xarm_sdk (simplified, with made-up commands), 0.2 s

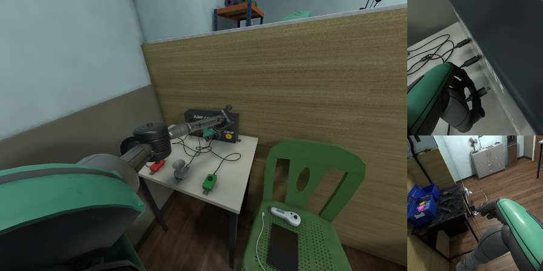R 382 -500 454, 78 -23 -59, -25 -97 4, 96, tips 15 -12 123, 21 106 124, 4 106 125, -13 107 122, -28 104 102. L 635 494 34, 29 5 -96, 25 -97 3, 1, tips 20 -36 106, 19 -57 108, 6 -45 62, -10 -43 56, -22 -42 51. Base. Head 42 27. Camera 133 61 497, 59 60 -55, 66 -74 -10
right.set_servo_cartesian([382.3, -499.6, 454.2, 176.5, -54.0, -11.8])
right.set_gripper_position(850)
right.move_thumb(14.9, -12.0, 123.1)
right.move_index(21.1, 105.7, 124.2)
right.move_middle(3.9, 106.3, 125.3)
right.move_ring(-12.6, 106.7, 121.6)
right.move_little(-28.1, 104.4, 102.2)
left.set_servo_cartesian([635.1, 494.4, 34.1, 178.5, -16.8, 14.9])
left.set_gripper_position(6)
left.move_thumb(19.6, -35.6, 105.6)
left.move_index(18.6, -57.2, 107.8)
left.move_middle(6.3, -45.3, 62.3)
left.move_ring(-9.8, -43.1, 55.7)
left.move_little(-21.5, -41.6, 50.9)
base.move(0.0, 0.0, 0.0)
head.move(42.1, 27.0)

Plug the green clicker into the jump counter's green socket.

right.set_servo_cartesian([382.2, -499.7, 454.2, 176.5, -54.0, -11.8])
left.set_servo_cartesian([639.1, 494.9, 34.3, 178.3, -15.7, 14.3])
left.set_gripper_position(0)
left.move_thumb(22.1, -58.0, 91.0)
left.move_index(24.0, -35.2, 91.6)
left.move_middle(6.3, -45.4, 62.3)
left.move_ring(-9.9, -43.4, 55.4)
left.move_little(-21.1, -41.6, 50.9)
